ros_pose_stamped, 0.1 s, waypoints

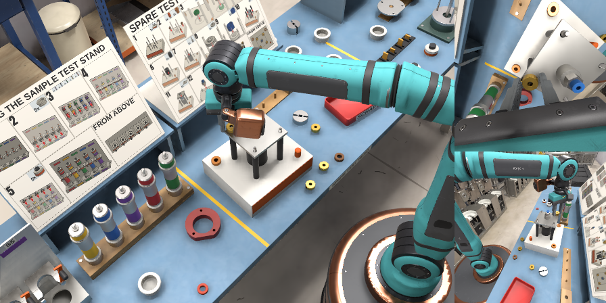R 609 93 203, 1 0 -100, -89 -46 -1, 33. Camera 134 782 1216, 35 -49 -80, -86 -50 -7
pose: {position: {x: 0.6091, y: 0.0931, z: 0.2032}, orientation: {x: -0.855, y: 0.519, z: -0.002, w: 0.002}}
gripper: {position: 0.0332}

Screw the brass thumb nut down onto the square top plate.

pose: {position: {x: 0.6093, y: 0.0926, z: 0.2037}, orientation: {x: -0.867, y: 0.499, z: -0.001, w: 0.001}}
